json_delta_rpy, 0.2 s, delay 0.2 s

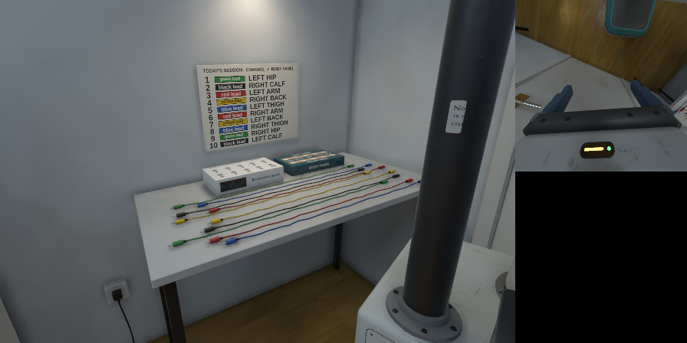R 414 -248 356, 0 0 -100, -18 98 0, 110. Base. Camera -432 103 427, 67 67 -32, 69 -72 -4

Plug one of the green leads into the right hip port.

{"arm": {"position": {"x": 0.5, "y": 0.1, "z": -0.2}}, "base": {"forward": 40.7, "left": -3.2, "turn_left": 8.7}}
